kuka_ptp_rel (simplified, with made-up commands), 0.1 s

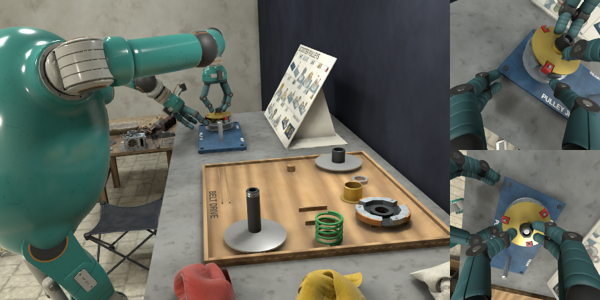R joints 100 22 -71 52 -92 91 -116, 578 -8 92, 0 0 -100, 97 -23 0, 25, tips 0 -22 145, 12 20 146, -12 21 147. L joints 76 50 -76 116 -149 63 2, 529 47 38, 64 -28 -71, -15 -96 24, 80, tips 0 50 146, 12 -48 147, -12 -48 147. Torso joints 468. Base. Camera -317 -1100 441, 60 72 -34, 75 -66 -7

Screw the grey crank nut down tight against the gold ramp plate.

R: PTP_REL {A1 0.08, A2 -0.07, A3 -0.18, A4 -0.03, A5 0.03, A6 -0.07, A7 -8.18}
R: GRIP(25.2)
L: GRIP(77.0)
